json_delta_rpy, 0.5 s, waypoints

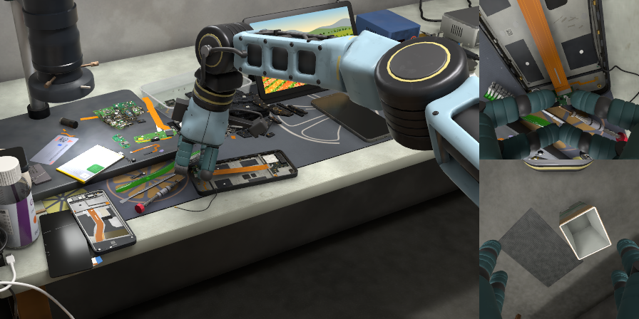R 411 3 60, 0 0 -100, 0 100 0, 112, tips 19 -66 131, 19 66 131, -19 66 131, -19 -66 131. L 433 712 12, -7 27 -96, -95 -30 -1, 12, tips 18 17 109, 19 -11 110, -19 -6 110, -19 6 110. Camera -311 407 555, 81 24 -54, 29 -96 1

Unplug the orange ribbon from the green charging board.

{"right": {"position": {"x": -0.1, "y": -0.2, "z": 0.0}}, "left": {"position": {"x": -1.2, "y": 1.6, "z": 8.5}, "rotation": {"roll": 19.6, "pitch": 6.0, "yaw": 1.1}, "grip": 0.00, "thumb": {"thumb_x": 0.0, "thumb_y": -2.4, "thumb_z": -1.1}, "index": {"index_x": 0.0, "index_y": 4.3, "index_z": -2.8}, "middle": {"middle_x": 0.0, "middle_y": 3.2, "middle_z": -2.1}, "ring": {"ring_x": 0.0, "ring_y": -3.2, "ring_z": -2.1}}}
